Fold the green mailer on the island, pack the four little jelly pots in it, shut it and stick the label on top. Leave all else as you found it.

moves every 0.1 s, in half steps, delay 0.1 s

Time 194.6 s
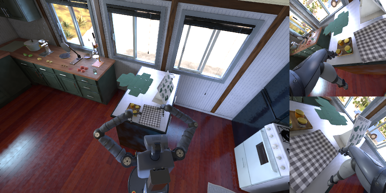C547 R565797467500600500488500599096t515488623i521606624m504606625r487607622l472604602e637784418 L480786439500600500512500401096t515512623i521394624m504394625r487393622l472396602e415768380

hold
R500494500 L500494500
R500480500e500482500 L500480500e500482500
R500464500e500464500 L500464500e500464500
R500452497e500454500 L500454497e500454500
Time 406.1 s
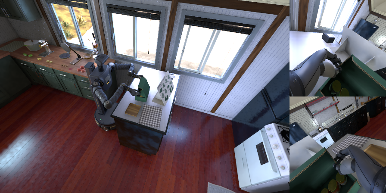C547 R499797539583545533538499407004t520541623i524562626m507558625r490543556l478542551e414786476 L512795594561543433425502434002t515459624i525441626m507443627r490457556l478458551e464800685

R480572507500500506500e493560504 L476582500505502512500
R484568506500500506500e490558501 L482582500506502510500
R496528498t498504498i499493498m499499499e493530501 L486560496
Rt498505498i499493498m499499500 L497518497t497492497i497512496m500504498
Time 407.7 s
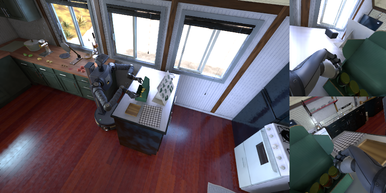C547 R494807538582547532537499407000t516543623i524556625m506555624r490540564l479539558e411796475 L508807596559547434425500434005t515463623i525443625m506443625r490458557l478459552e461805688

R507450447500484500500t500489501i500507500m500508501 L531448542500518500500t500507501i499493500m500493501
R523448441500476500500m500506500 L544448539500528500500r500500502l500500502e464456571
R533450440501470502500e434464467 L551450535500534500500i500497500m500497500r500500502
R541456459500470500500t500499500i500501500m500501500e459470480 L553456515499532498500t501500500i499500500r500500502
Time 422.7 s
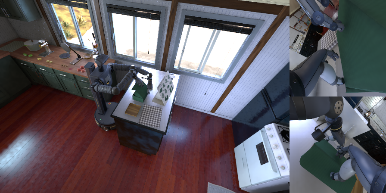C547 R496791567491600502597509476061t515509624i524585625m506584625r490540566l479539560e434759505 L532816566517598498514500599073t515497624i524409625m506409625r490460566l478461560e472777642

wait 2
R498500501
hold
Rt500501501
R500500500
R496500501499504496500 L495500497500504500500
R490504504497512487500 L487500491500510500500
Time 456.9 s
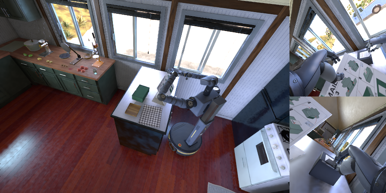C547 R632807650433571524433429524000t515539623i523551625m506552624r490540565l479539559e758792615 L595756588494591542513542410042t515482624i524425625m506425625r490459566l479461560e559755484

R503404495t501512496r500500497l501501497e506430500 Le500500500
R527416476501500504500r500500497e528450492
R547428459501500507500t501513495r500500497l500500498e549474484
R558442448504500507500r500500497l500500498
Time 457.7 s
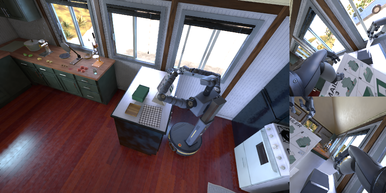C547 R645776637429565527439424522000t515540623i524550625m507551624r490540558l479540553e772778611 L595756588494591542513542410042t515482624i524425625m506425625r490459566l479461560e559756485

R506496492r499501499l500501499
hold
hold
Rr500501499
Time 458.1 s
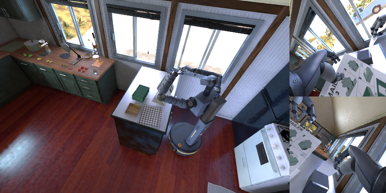C547 R648774634428564527440423522000t515540623i524550625m507551624r490541557l478542551e776778609 L595756588494591542513542410042t515482624i524425625m506425625r490459566l479461560e559756484

R500494500e500494500 L502494499e500492500
R500484500e500484500 L500484500e500482500
R500474500e500472500 L500474500e500472500
R500466500e500464500 L500464500e500464500
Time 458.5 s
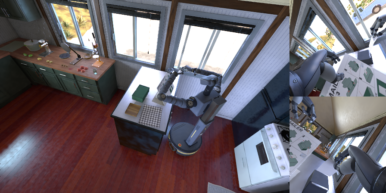C547 R648772634428564527440423522000t515540623i524550625m507551624r490542556l478542551e775776609 L595755588494591542513542410042t515482624i524425625m506425625r490459566l479461560e559754484

R502454499e500456500 L502454499e501458502
R502448499e500454500 L502448499e501456502
R500452500e500456500 L500450500e501458502
R500460500e500460500 L500460500e500462500
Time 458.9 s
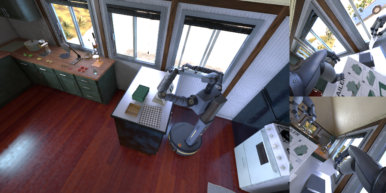C547 R648763634428564527440424522000t515540623i524550625m507551624r490542556l478542551e775767609 L595745588494591542513542410042t515482624i524425625m506425625r490459566l479461560e560745485

R500466500e500464500 L500468500e499464498
R500464500e500462500 L499464498e499462498
R500460500e500460500 L499460498e500460500
R500456500e500458500 L500458500e500460500
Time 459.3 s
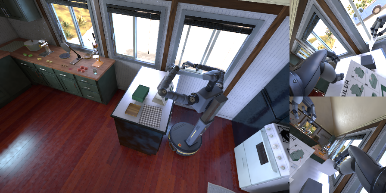C547 R648754634428564527440424522000t515540623i524550625m507551624r490542556l478542551e775758609 L595736588494591542513542410042t515482624i524425625m506425625r490459566l479461560e560736485

R500458500e500460500 L500460500e500460500
R500460500t502512495m499493496r500501500e500460500 L500460500e500460500
R500464500e500462500 L500462500e500460500
R500462500e500462500 L502462499e500460500
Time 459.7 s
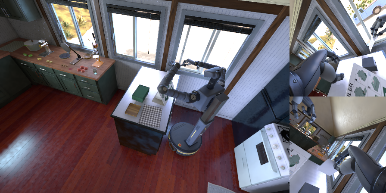C547 R648745634428564527440423522000t515540623i524550625m507551624r490542556l478542551e775749609 L595727588494591542513542410042t515482624i524425625m506425625r490459566l479461560e560727485

R502460499e500460500 L502460499e500460500
R502458499e500458500 L500458500e500460500
R500460500e500460500 L500460500e500460500
R500460500e500460500 L500460500e500460500
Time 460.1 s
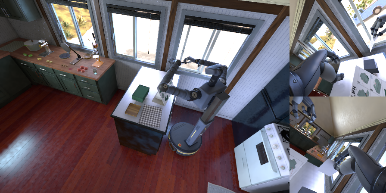C547 R648736634428564527440423522000t516539623i524550625m507550624r490543556l478542551e776740609 L595719588494591542513542410042t515482624i524425625m506425625r490459566l479461560e560719485

R500460500e500460500 L500460500e500460500
R500460500e500460500 L500460500e500460500
R500466500e500464500 L500466500e499462498
R500474500e500472500 L500476500e497468497
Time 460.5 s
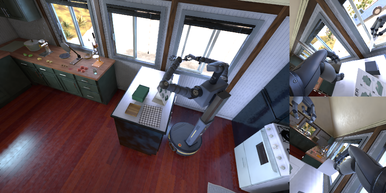C547 R648728634428564527440423522000t516539623i524550625m507550624r490543556l478542551e775732609 L595710588494591542513542410042t515482624i524425625m506425625r490459566l479461560e560710485

R500486500e500484500 L500486500e499482498
Re500494500 Le500494500
hold
L500498500
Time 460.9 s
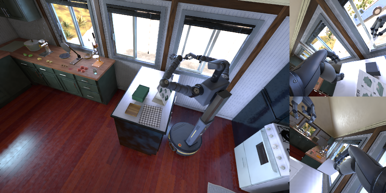C547 R648724634428564527440424522000t516539623i524550625m507550624r490543556l478542551e776728609 L595707588494591542513542410042t515482624i524425625m506425625r490459566l479461560e559705484

hold
hold
B499500499
B497500496
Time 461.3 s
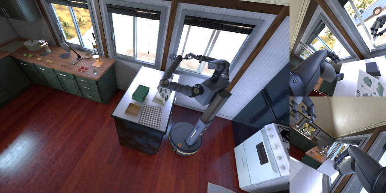C547 R648724634428564527440423522000t516539623i524550625m507550624r490543556l478542551e776728609 L595706588494591542513542410042t515482624i524425625m506425625r490459566l479461560e559705484

B493500491
B489500486
B486500482
B482500477
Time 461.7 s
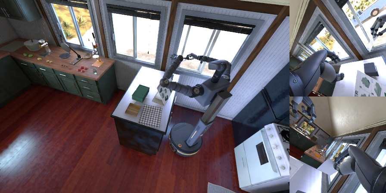C547 R654724633429565529440424524000t516539623i524550625m507550624r490543556l478542551e780728605 L600707588495591542510542410042t515482624i524425625m506425625r490459566l479461560e560705485

R503498497 L504498499 B478501472
B474501467
B471501464
B467501461
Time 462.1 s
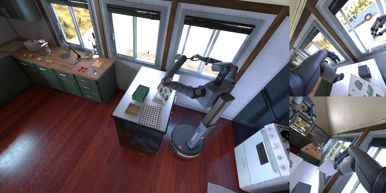C547 R671724627432564535443424530000t516539623i524550625m507550624r490543556l478542551e793728589 L613707588499591542502542409042t515482624i524425625m506425625r490459566l479461560e564705489

R502498496 B464501456
R502498496500502500500 B461502451
B458502446
B455502443
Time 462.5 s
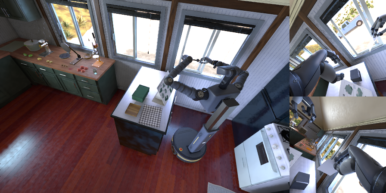C547 R697724614438564545448424538000t516539623i524550625m507550624r490543556l478542551e811728561 L634706583505591542489542410042t515482624i524425625m506425625r490459566l479461560e571705492

L502498499 B452503441
R500498497 B449503436
B447503434
Rt502512496i497492496 B445504431
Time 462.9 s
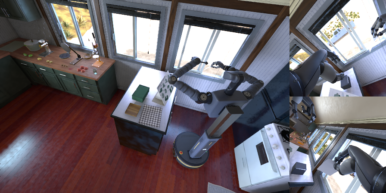C547 R728724592448564556456424547000t516539623i524550625m507550624r490543556l478542551e830728519 L661706574513591540473542414042t515482624i524425625m506425625r490459566l479461560e581705496

B443504428
B440504426
B439505425
B437505421
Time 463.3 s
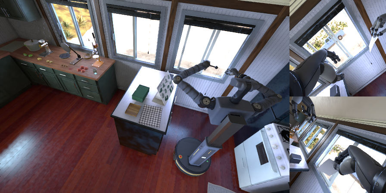C547 R759724558461564566467424556000t515539623i522550625m507550624r490543556l478542551e841728466 L689706556521591536454542422042t515482624i524425625m506425625r490459566l479461560e594705497

B436505421
L499500498 B434505419
R496498498 B434506417
B433506416
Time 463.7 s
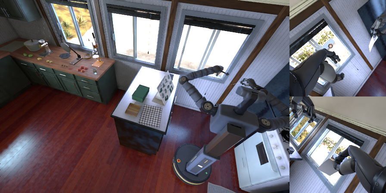C547 R783724514479564574482424562000t515539623i522550625m507550624r490543556l478542551e840728404 L715706529530591530436542436042t515482624i524425625m506425625r490459566l479461560e608705496

B432506417
B432506417
B432506416
B432506416
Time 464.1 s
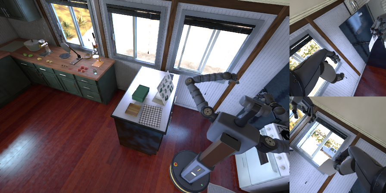C547 R796724462499564577499423564000t515539623i522550625m507550624r490543556l478542551e822728342 L734706494537591521421542455042t515482624i524425625m506425625r490459566l479461560e622705491

B432506417
B433506417
B434506418
B435506419
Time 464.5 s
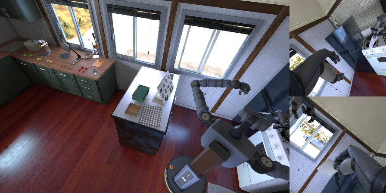C547 R794724409519564574516423562000t515539623i522550625m507550624r490543556l478542551e789728286 L743706456541591511412542477042t515482624i524425625m506425625r490459566l479461560e635705482

B435506422
B437505425
B439505427
B441505428
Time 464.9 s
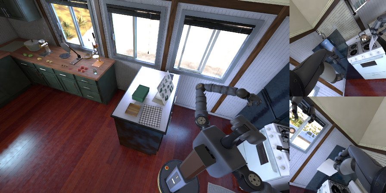C547 R780724360537564567531423556000t515539623i522550625m507550624r490543556l478542551e744728242 L742706419542591500409542499042t515482624i524425625m506425625r490459566l479461560e644705471

L498500504 B442505431
B444504436
B447504439
Rt501512496i499493497m499493496 B449503441
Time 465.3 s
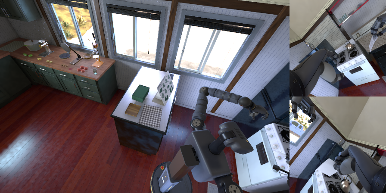C547 R758724321551564557543423548000t515539623i522550625m507550624r490543556l478542551e695728214 L734706386541591491412542520042t515482624i524425625m506425625r490459566l479461560e650705459

R501500504 B452503445
B455503448
L503502503 B458502451
B460502456
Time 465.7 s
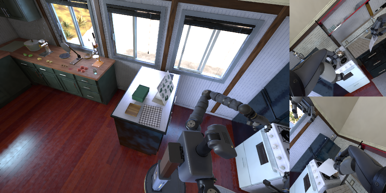C547 R733724293561564546551423539000t515539623i523550625m507550624r490543556l478542551e650728199 L722706362539591483417542536042t515482624i524425625m506425625r490459566l479461560e653705448

B463501460
R501500504 B467501463
L501500504 B471501467
B474501471
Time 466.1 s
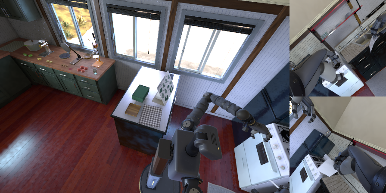C547 R711724276567564538556423532000t515539623i523550625m507550624r490543556l478542551e615728194 L709706346536591478423542547042t515482624i524425625m506425625r490459566l479461560e653705441

B477500476
B481500480
B484500483
R503500503 L503500503 B488500486
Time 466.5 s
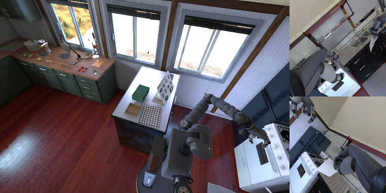C547 R697724268569564533558423527000t515539623i523550625m507550624r490543556l478542551e593728193 L701706337534591475426542553042t515482624i524425625m506425625r490459566l479461560e652705436

B492500490
B496500493
hold
R503502500500498500500
